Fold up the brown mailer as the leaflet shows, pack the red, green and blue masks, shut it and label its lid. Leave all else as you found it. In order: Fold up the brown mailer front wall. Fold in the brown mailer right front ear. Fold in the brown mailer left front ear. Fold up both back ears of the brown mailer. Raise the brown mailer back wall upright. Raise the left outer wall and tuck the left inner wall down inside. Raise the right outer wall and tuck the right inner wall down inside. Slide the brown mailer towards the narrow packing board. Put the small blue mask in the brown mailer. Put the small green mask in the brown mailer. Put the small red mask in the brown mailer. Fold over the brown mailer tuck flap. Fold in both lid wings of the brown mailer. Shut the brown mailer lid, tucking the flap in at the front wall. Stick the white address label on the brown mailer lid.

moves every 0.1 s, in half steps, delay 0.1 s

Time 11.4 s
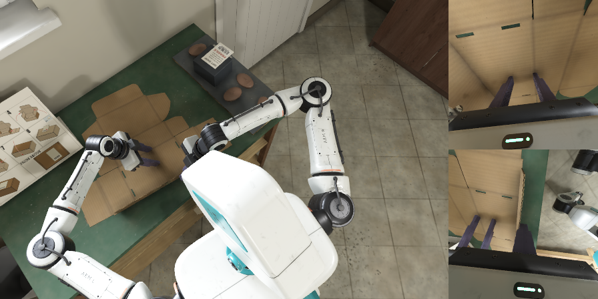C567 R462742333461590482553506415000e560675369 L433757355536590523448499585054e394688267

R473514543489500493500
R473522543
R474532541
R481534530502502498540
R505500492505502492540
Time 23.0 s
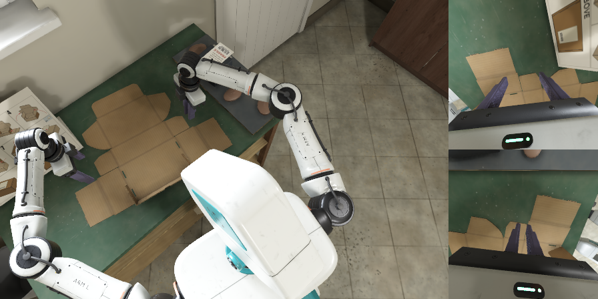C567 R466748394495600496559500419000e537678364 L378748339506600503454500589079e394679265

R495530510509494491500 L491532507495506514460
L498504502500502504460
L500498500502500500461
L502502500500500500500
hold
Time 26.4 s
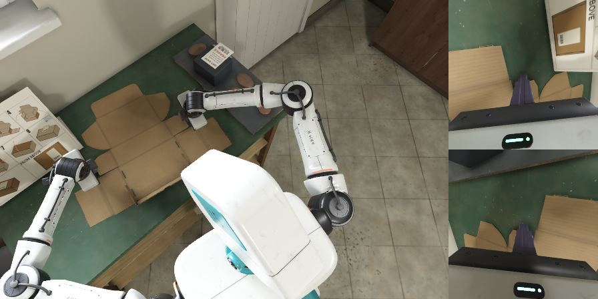C567 R463756395475592530544539419000e554677369 L380756341483592535445462574000e387683242

R478468482489500527500 L523470514520498478500e497498472
R472472479488498521500e522498502 L528470519514500481500
R474476481491498511500e500492500 L526474517507502489500
R472474481495496506500e490486497 L524476517503506494500
R472476481496494498500e476492496 L526478517496508498500
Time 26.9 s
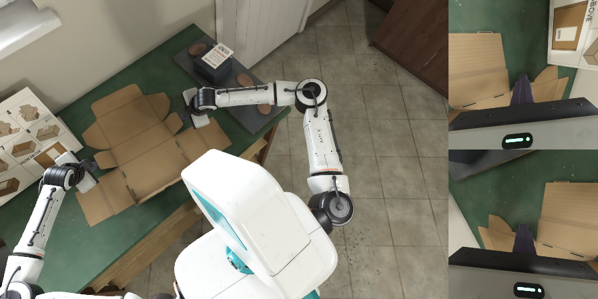C567 R458749392460588524536540416000e558675369 L385749345495588546438461568000e386681239

R468476481493490491500e454494493 L532476521490508499500
R462480476491490487500e441490488 L537480526484510498500
R457490473489492487500 L541490528483508494500
R455500471487494489500 L543502529485506492500
R457514471487496489500 L543514529485504492500
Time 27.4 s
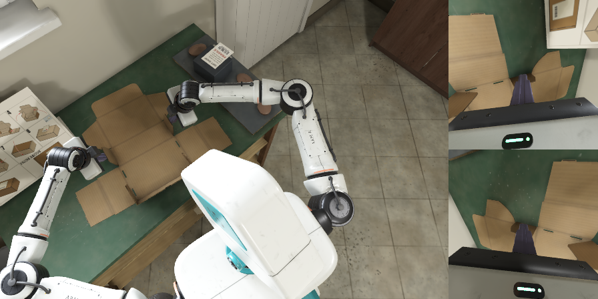C567 R448744386467593514546529416000e543675366 L395744351501593536443471577000e390677254

R459522472487496491500 L543520527485504492500
R463532474487496493500 L538530524487504493500
R468538481488498495500 L532540519489502493500
R473544485490498495500 L525546515491502493500
R481546490490498495500 L517548512493502493500
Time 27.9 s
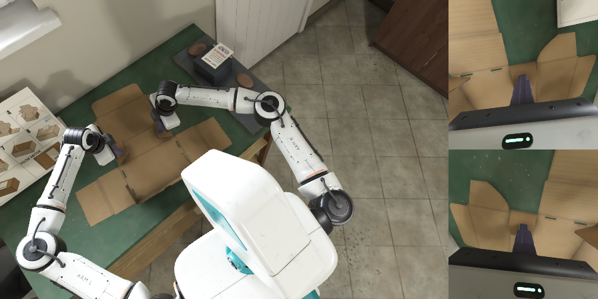C567 R438752379474597501551514415000e527683359 L405752358509597523444486582000e395681268

R490530495 L509530507
R498508498 L500502502
R500494500502500500500 L490468495502500502500
R504482502502500502500e511480507 L479428486504500502540
R508470505504502502500 L478408476500500500540
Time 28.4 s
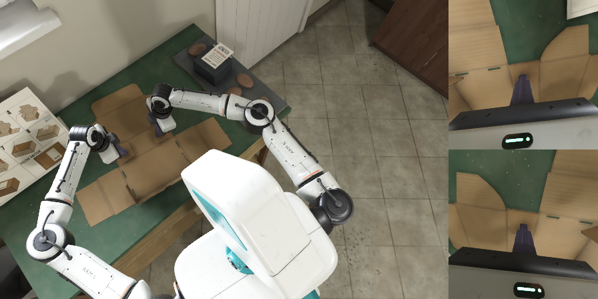C567 R436756378477597498552511415000e525683358 L405752358511597521444488582000e395680268

R509466507504502502500 L493416467492502495540
R511468507 L530444459490502495540e497464486
R511468509 L565470453490502497540
R511470507498498500500 L584484450490502499540
R511470507496498498500 L585492453492500499530
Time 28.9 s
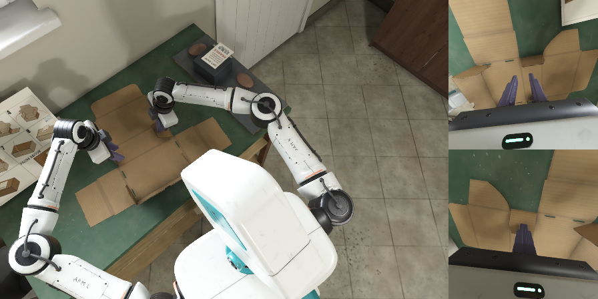C567 R439747380475597500551513415000e529678360 L413735347513598515445495584050e394672262

R511470507 L581508454492500497500
R512470505498500498540 L571530459492502497500e498502498
R513474507496500496540 L543562476e498516502
R513476507497500494540 L517584492e496532504
R510482503501498492540 L502582498e497536508
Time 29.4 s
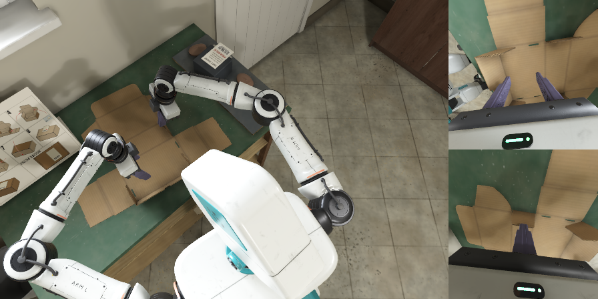C567 R443739382478597497552509415000e528675359 L430744338514599510446499584070e393675261

R510486501503498490540 L500564500e498528504
R512492503503500490540 L500544500e500518504
R510496501503500490540 L500530500
R510498501505500488540 L500522500
R508498499505500488537 L500520500
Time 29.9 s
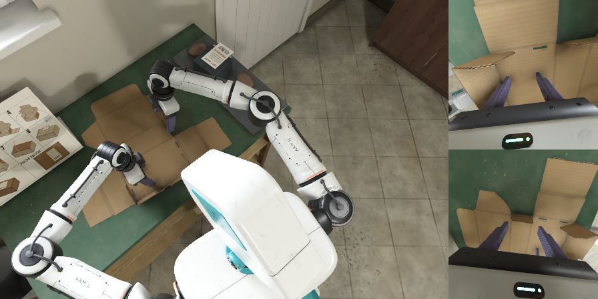C567 R445736382487599499553506416101e524673356 L430758337514599510446500584070e393680262

L500522500
R500502502
hold
hold
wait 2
R498502504
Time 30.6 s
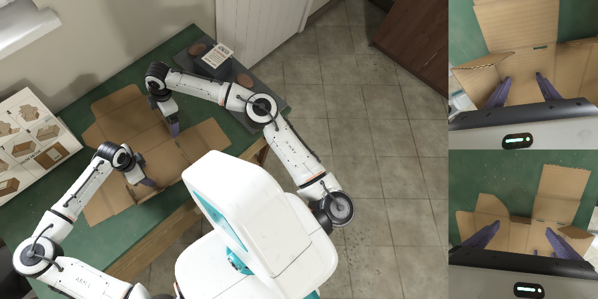C567 R446736382490600501553506416128e523673355 L430758337514599509446500584070e393680262

R498504504
hold
hold
hold
R498540502
R498576502
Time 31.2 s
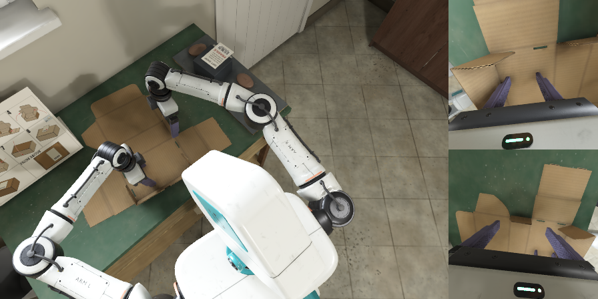C567 R446737382490600501553506416128e523675356 L430758337514599509446500584070e393680262

R498584500498498498500e496538504
R496572500e496528498
R496556500
R500536502
R502510496
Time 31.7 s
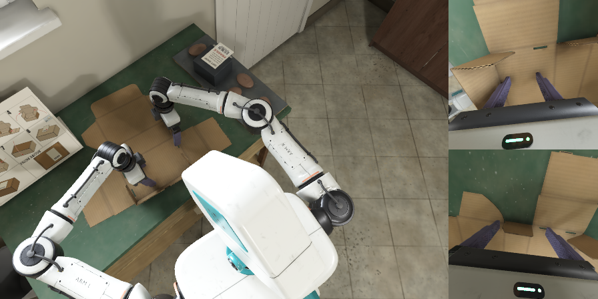C567 R446756382491600500554505416128e522683356 L430758337514599509446500584070e393680262

R507492489
R507478489
R507472491496500498500
R507468489492500495500
R507464487491500493500
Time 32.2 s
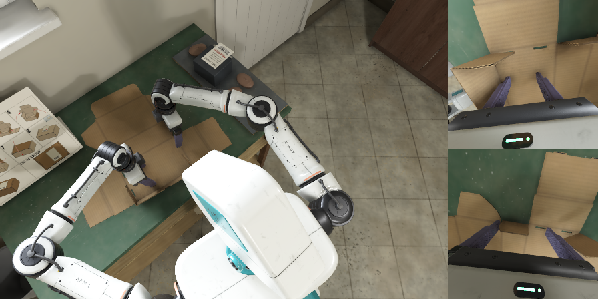C567 R448751379492600499554504416128e524679357 L430758337514599509446500584070e393680262

R510460481487500493500
R515458473483500490500
R519458468483500488500
R522464462483498488500
R527474455483498488500
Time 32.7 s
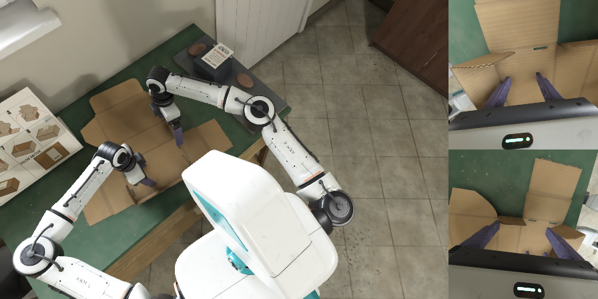C567 R451739374499599488554491416128e522675355 L430758337514599509446500584070e393680263

R529486451487500491500e521486512
R531498449e536488522
R534508447494500495500e544494525
R533520449498500500500e547498527
R529530455502500500500e546498521
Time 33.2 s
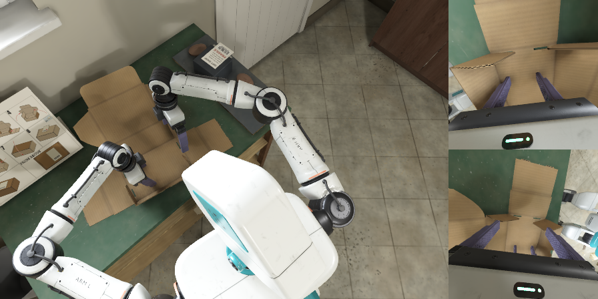C567 R458733363501599486554488416128e533670361 L430758337514599509446500584070e393680263

R519538468502502498500
R508540485498504496485
R502540496496502496500
R502540500494498495469
R502540502494496495500
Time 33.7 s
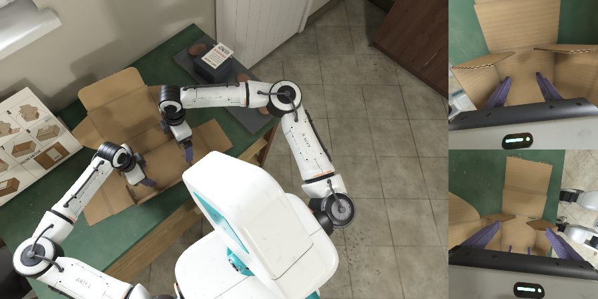C567 R460735358496600496552499415128e538668362 L430758337514598510446500584070e393680263

R500538502492496495460
R500536502492496495481
R498532502494494497483
R496534504496494498500
R495530506498494500496 L498514502
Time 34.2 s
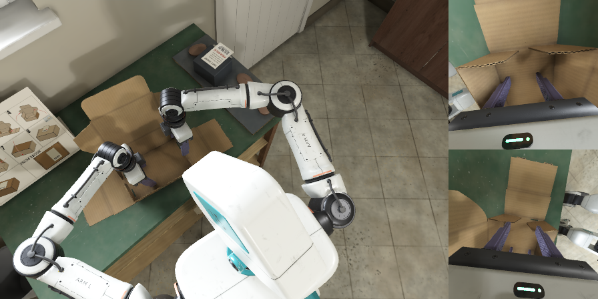C567 R460737359495600498555502417063e538669362 L430758337514599509446500584070e393680263

R497532506 L496476502
R500534504494496497495 L494430501
R502538504 L494396501502498498500
R502540502494496495496 L490394499502496496460e500454482
R502542504 L481414492500490496460e499460476
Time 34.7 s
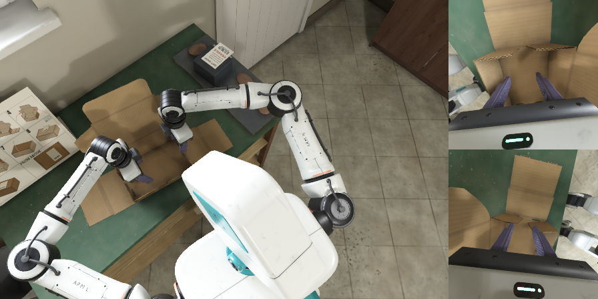C567 R459738359493600499557503418047e538669363 L429741337515598511445499584070e392672259

R500542504 L470436481496480496460e495472469
L457468471492464497500
R501542506 L447494466490452501460
L444510462488448501460
L442512462488448501470
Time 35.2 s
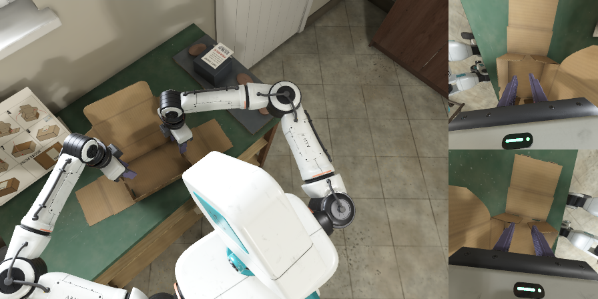C567 R459738359494600499558503418047e538669363 L419729329513599511422503563030e390669249

L440514461488448501500
L442518462488448501500e494500465
L440522461488448503500e494502463
L436526463490448503500e494506465
L424538462492450503500e494512463
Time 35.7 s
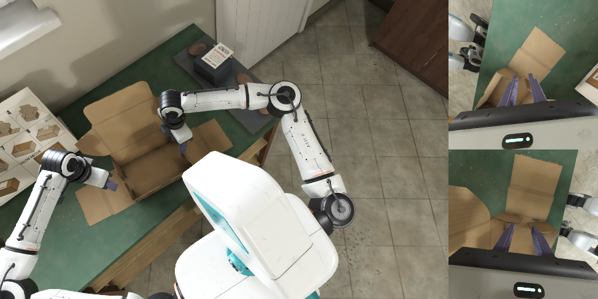C567 R459738359494600499558503418047e538669363 L403733317507600506402506517030e388670239

L414548461494450503500
L411554463493452505500
L411558465493452505500
L411560465493452505500
L417556467494456503500
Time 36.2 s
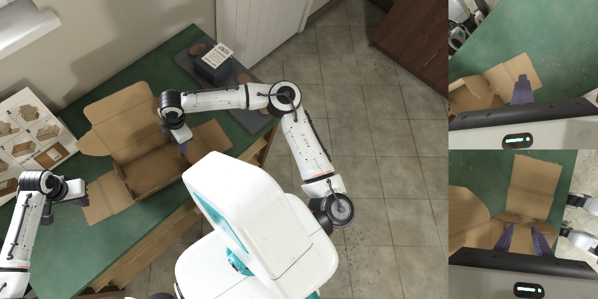C567 R459738359494600499558503418047e538669363 L380746306502600502405503470000e386676230

L450536481496474504500
L482514496498492502500
Le502490502
hold
hold
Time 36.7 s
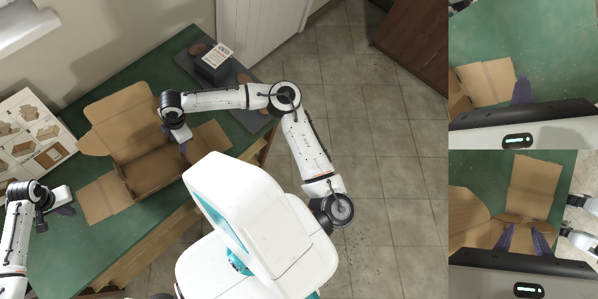C567 R459738359494600499558503419047e538669363 L371752302500600500411500455000e386677229

L500462504
L500420504500500500540
L507406509500502500540
L516418516500508500540
L537448530502528498540
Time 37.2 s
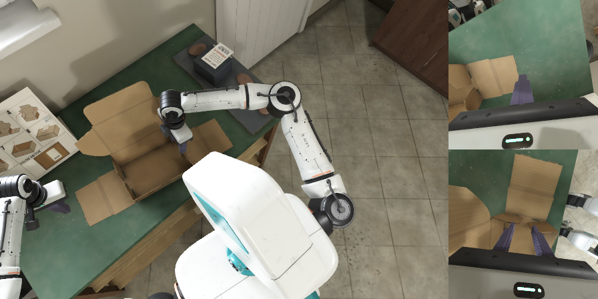C567 R459738359494600499558503419047e538669363 L373735303500600501410500456003e387672230

L558480540504550496540e502486520
L569498548504558498534e502490522
L575504552506558499500e503492530
L577508552506558497500e504492537
L577506552506558497500
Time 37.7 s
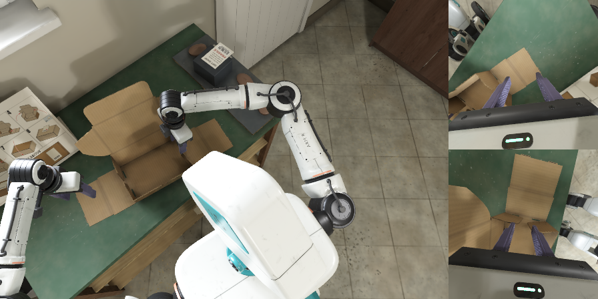C567 R459738359494600499558503419047e538669363 L390730314502600506400502502070e388669237

L577506552506558497500
L577506552506558497500
L577504552506558497500
L577506550506558497500e513496550
L577506550506558497500e515498552
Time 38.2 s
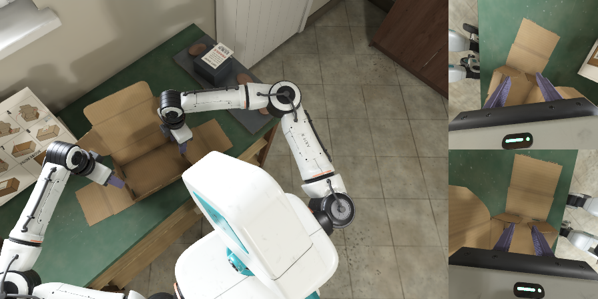C567 R459738359494600499558503419047e538669363 L413730327508599509417502555070e390668250

L573510550506556497500e516502554
L562530541506546497500
L545554531504534496500
L524578519502520498500
L505594511
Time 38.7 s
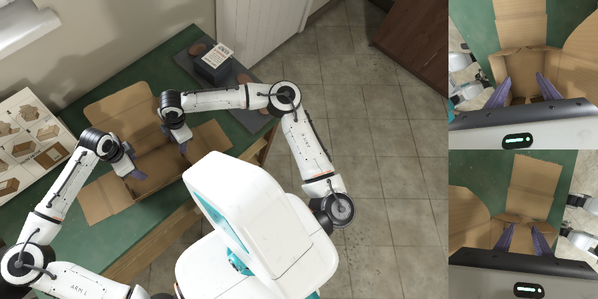C567 R459738359494600499558503419047e538669363 L430738337514599509448500585070e393673262

L498588504e496530502
L498572502
L498550504
L498534504
L498526504
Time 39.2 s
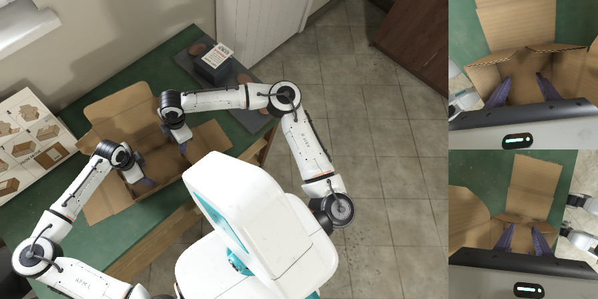C567 R459738359494600499558503419047e538669363 L430757338514599509448500586070e393680263

R503538506 L498526502
R503520506 L498522502
R501498508
R499478510
R493464513496500500540
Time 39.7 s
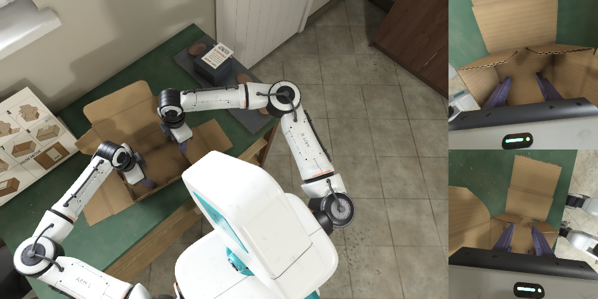C567 R459737360495600498558501419049e537669362 L430758338515599509448500586070e393680263

R480468534500504502540e487486491
R468480559502508504540e475488485
R458492578504510504540e462504482
R457500582506510505540e454518481
R472504553504506504540e473510487
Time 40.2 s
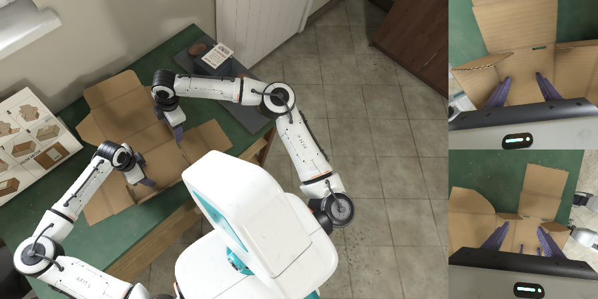C567 R452730374492600499553504415088e529668358 L430758338514599509448500586070e393680263

Re492502497
hold
R498504502
hold
hold
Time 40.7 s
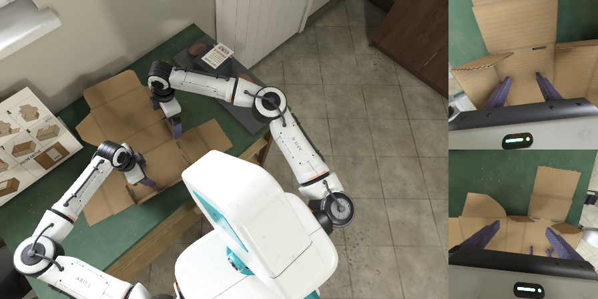C567 R450730378491600501552506415128e528669358 L430758338514599509448500586070e393680263

R496536504
R493568505
R495574506
R496560504
R498546504
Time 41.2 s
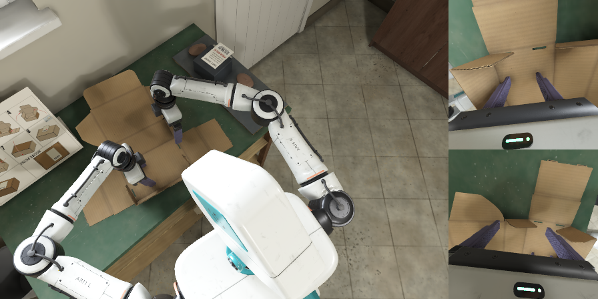C567 R449744379491600501552506415128e528676359 L430758338514599509448500586070e393680263

R498532500
R505512492498500498500
R510498485494500495500e502492500
R510488485490500495500e496490498
R510482483489500493500e493490493
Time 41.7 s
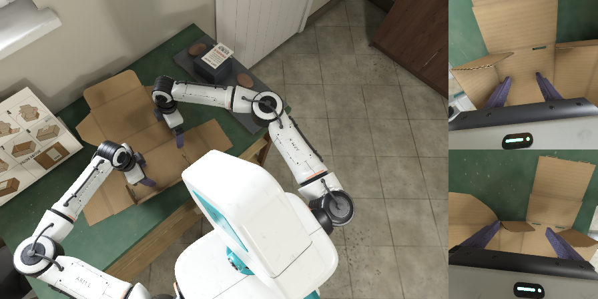C567 R451746376493600497552501415128e528677359 L430758338514599509448500586070e393680263

R510476481485500490500
R510474479483500490500
R512476477483500490500
R517478474485498490500
R519482468489500493500
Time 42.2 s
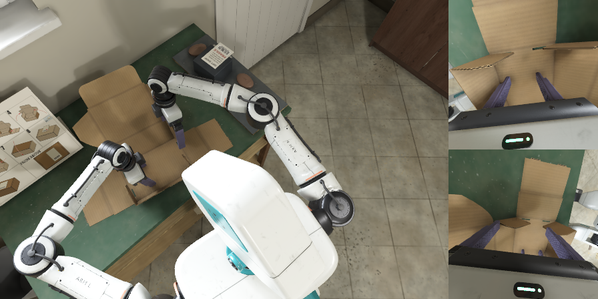C567 R454738370501599484552486416128e524675357 L430758338514599509448500586070e393680263

R522488466492500495500
R522496464
R522502462498500498500
R522508464500500500500
R522514464502500502500e536492518
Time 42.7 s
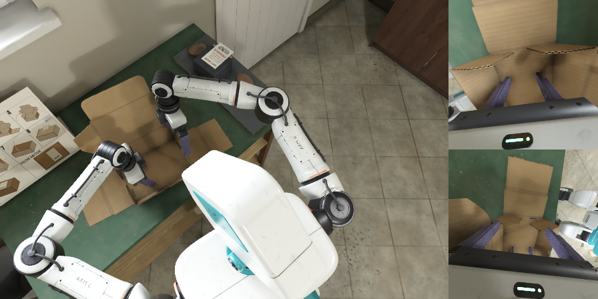C567 R460735361502599483551485416128e533673361 L430758338514599509448500586070e393680263

R522520466504500502500e535488514
R519524470506500503500e529494511
R512520479e517504508
hold
hold
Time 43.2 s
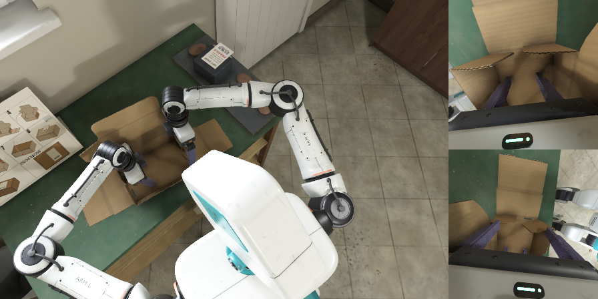C567 R463737355497599490552493415128e540670364 L430758338514599509448500586070e393680263

hold
R503516494496500496500
R503520494500500498500
R501522494500500498500
R501522494498502496494
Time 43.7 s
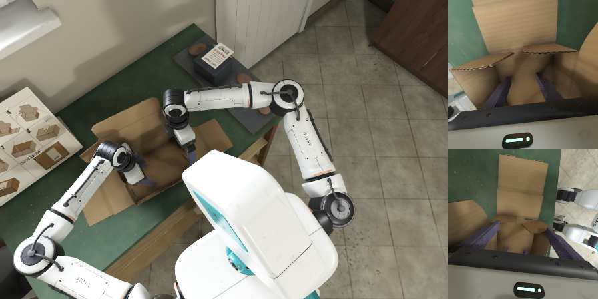C567 R463738355496600493551496414128e540670364 L430758338514599509448500586070e393680263

R500522496
R500524500496500496488
R498524502496498498500
R498524502496498498493
R497524506
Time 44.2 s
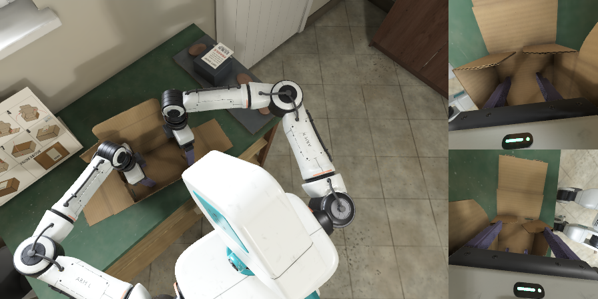C567 R462738356497600493550495414110e539670363 L430758338514599509448500586070e393680263

R498524502498496498493
R497524506
R498524502498496498492
R498526504
R498526502500496498491
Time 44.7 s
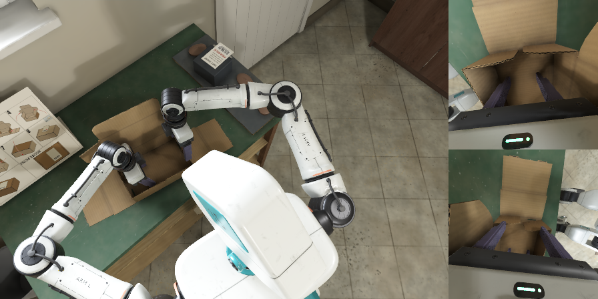C567 R461739358497600494551497414095e538670363 L430758338514599509448500586070e393680263

R498526504502496500500
R500526500500496500487
R498528502500494500500
R500526498500494498500
hold
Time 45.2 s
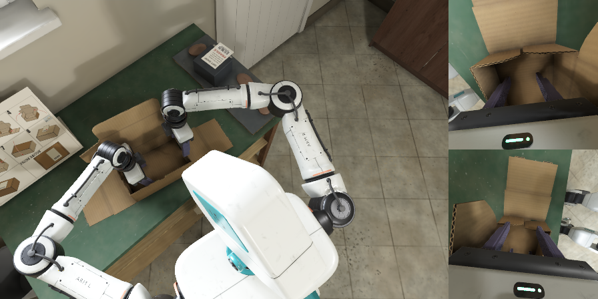C567 R460739360495600498553501415073e539670363 L430758338514599509448500586070e393680263

hold
hold
R502526498498494500494 L498476500
R502528498498492500487 L498430498500498498500
R504530498498492498500 L498394500502498496500e498454480
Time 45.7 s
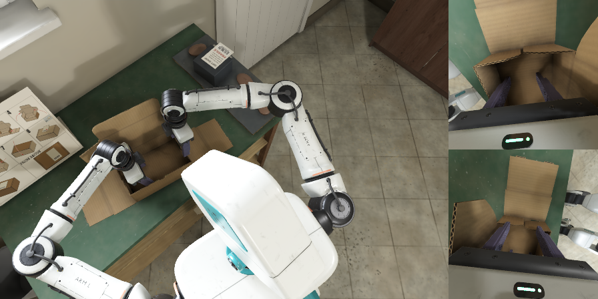C567 R460739359494600498554501416073e539670364 L430751337515599509448500585070e393678262

R504532500498492498500 L492394497502498496460e500452480
R504532502500494498500 L483412490500490496460
L472434481498480498460
L457466471494464499500
L447492466490452501500
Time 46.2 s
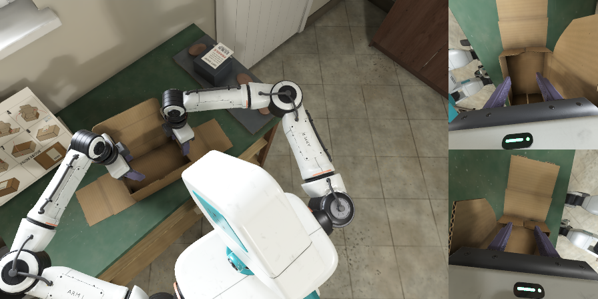C567 R460739359494600497556501417061e539671364 L424729333515598511435501576053e391669254

L444508462488448501460
L442512460488448501468e490498459
L440514460488446501500e492496461
L442516462490446503500
L439520463490448503500
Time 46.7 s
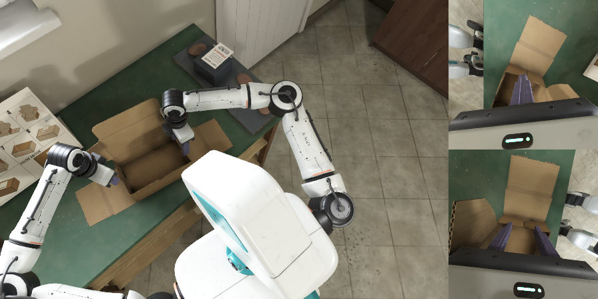C567 R460739359494600497556501417061e539670364 L408732321509599508406506534000e389669243

L436526463490450503500
L424536462490450503500
L414546461492450503500
L411554463493452505500e495516467
L411558465495452506500e497514474
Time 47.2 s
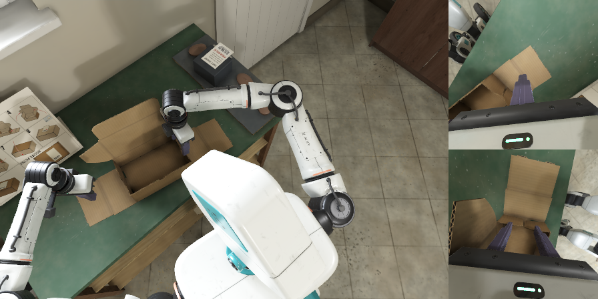C567 R460739359494600497556501417061e539670364 L387742310504600503401504486000e387674234

L413556467495452506500
L419554467493456505500
L450534481496474504500
L483512494
hold
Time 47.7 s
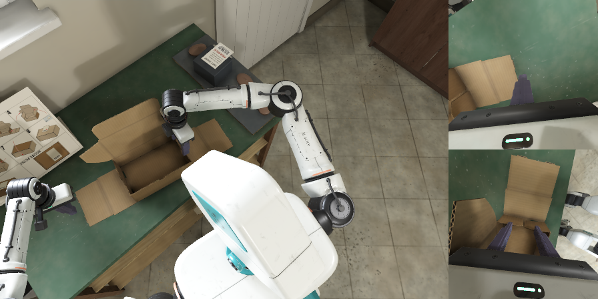C567 R460739359494600497556501417061e539670364 L371752303500600500410500457000e386677231

hold
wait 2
L500504504
L499504506
hold
hold
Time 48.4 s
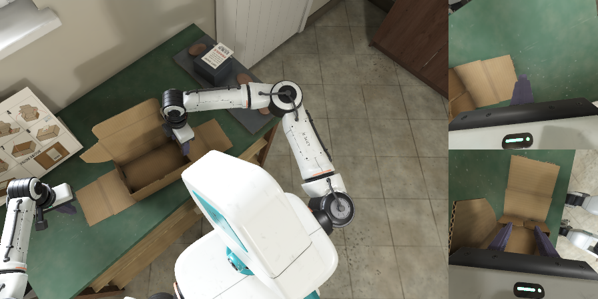C567 R460739359494600497556501417061e539670364 L371752304500600500410500457000e386677231

hold
L498518504
R504532500 L498534504
L499538506
R504534500 L501530506
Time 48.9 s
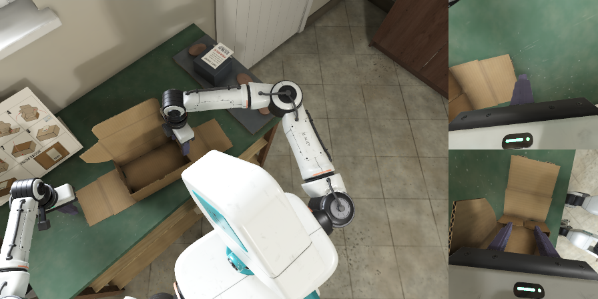C567 R460739359494600497556501417061e539670364 L371758304500600500410500457000e386679232

L505516509
L509506507
L515504510
R504536500 L515504510
hold
